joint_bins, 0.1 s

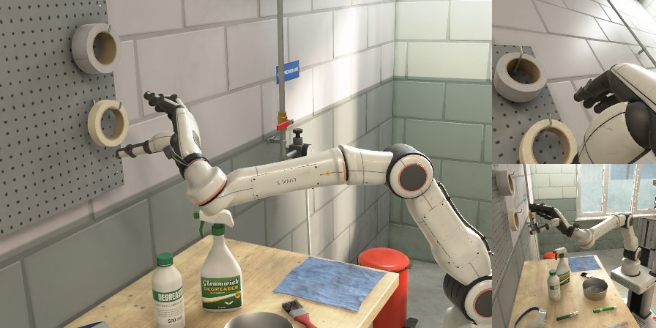R joints -9 25 72 89 -86 6, 834 -105 492, 88 -48 -1, -36 -67 65, 136, tips 21 -14 176, 30 148 177, 5 147 178, -18 148 173, -39 146 147. Torso joints 413. Camera 536 1287 798, 3 -96 -28, -100 -2 -4

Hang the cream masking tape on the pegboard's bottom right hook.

126 124 133 129 125 130 255 128 128 128 128 128 128 128 128 128 128 128 128 128 128 128 128
